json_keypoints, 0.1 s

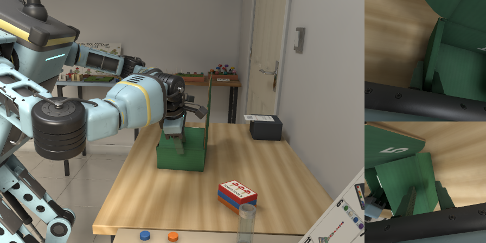R 562 -141 92, 20 37 -90, -13 -90 -40, 40. L 598 82 23, 52 -7 -85, -13 -99 0, 10. Base. Camera 527 -1039 437, 4 96 -29, 100 -3 2
{"right": {"points": [537.1, -186.1, 200.6, 565.7, -114.3, 104.1, 557.7, -168.2, 80.0]}, "left": {"points": [535.6, 90.3, 125.1, 596.0, 67.1, 22.9, 599.7, 97.0, 22.7]}, "base": [0.0, 0.0, 0.000]}

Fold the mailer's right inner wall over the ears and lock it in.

{"right": {"points": [521.2, -153.9, 175.5, 571.1, -92.7, 80.3, 563.4, -148.3, 59.3]}, "left": {"points": [534.6, 86.9, 112.6, 596.9, 66.5, 11.1, 600.1, 94.3, 11.3]}}
